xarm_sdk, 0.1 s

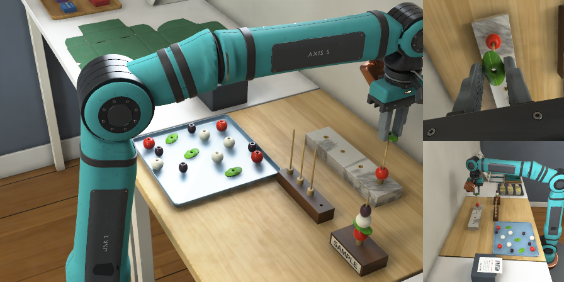R 680 -124 163, 0 0 -100, -100 0 0, 26. Camera -93 -864 834, 37 74 -57, 90 -44 0
arm.set_servo_cartesian([679.8, -124.3, 163.4, -179.9, 0.0, -89.9])
arm.set_gripper_position(197)

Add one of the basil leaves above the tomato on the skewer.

arm.set_servo_cartesian([679.9, -124.3, 143.5, -179.9, 0.0, -89.9])
arm.set_gripper_position(183)
